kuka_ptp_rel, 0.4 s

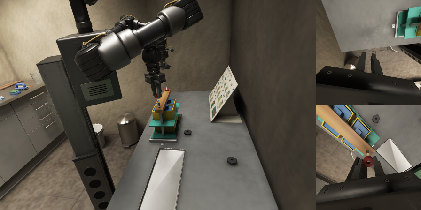R joints 108 -3 -104 130 -67 4 14, 320 -22 1108, 0 0 -100, 46 -89 0, 27. L joints 114 52 -124 100 -73 12 -94, 507 430 1117, 0 0 -100, -76 -65 0, 16. Torso joints 888. Base. Camera 113 -900 1486, 20 87 -44, 95 -28 -13

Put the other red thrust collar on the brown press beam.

R: PTP_REL {A1 -4.22, A2 -1.37, A3 -4.81, A4 -2.45, A5 1.17, A6 -5.28, A7 -2.17}
R: GRIP(21.0)
L: PTP_REL {A1 0.11, A2 0.09, A3 0.02, A4 0.21, A5 -0.06, A6 -0.04, A7 0.11}
